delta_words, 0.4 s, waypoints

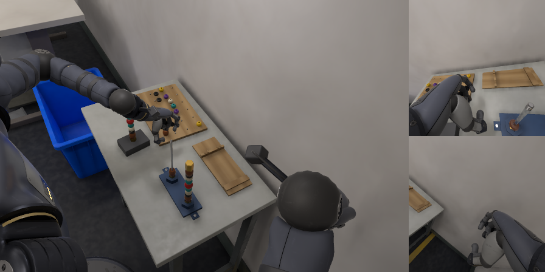R 216 510 266, 0 100 0, 78 0 62, 21, tips 16 22 106, 17 73 107, 6 44 74, -10 40 66, -22 39 59. L -71 768 692, 27 94 -21, -59 -1 -81, 29, tips 16 -16 108, 16 -77 108, 7 -44 74, -10 -40 66, -22 -39 60. Base. Camera 895, 5 74 67, 100 -6 0

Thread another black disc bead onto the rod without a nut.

R right 0 close 1t500501500i501500500m500500499r500500499l501499500 L left 13 up 32 away 112 tipaway 1 ccw 7 tipleft 2 close 9t501495498i501504499m499500500r500500501l501500500
